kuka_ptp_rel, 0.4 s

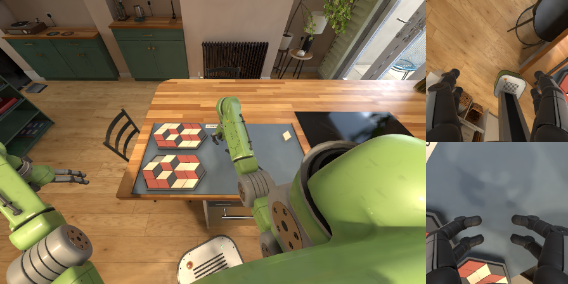R joints 11 -14 76 47 125 141 -88, 500 -278 62, 0 1 -100, -93 -38 0, 46, tips 18 -31 131, 18 31 131, -18 31 131, -18 -31 131. L joints 23 1 82 34 69 -158 153, 508 381 153, 0 0 -100, 29 -96 0, 126, tips 18 74 147, 18 -74 147, -18 -74 147, -18 74 147. Torso joints 798. Base. Head -25 53. Camera 101 -30 707, 55 -25 -80, -42 -91 0

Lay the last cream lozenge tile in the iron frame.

R: PTP_REL {A1 12.53, A2 3.93, A3 -0.22, A4 -5.23, A5 2.33, A6 -2.97, A7 -14.69}
R: GRIP(45.8)
